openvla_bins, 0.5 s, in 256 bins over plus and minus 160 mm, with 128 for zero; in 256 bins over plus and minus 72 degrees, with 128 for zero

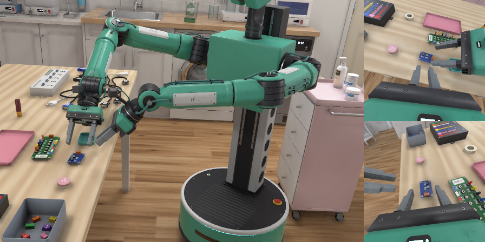R -333 66 1175, -8 89 -46, -100 -8 1, 58. L -255 58 1137, -76 62 21, -9 -41 91, 20. Camera 620, 6 -91 -41

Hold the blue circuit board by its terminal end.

125 156 132 128 128 128 134 128 128 128 128 128 128 47
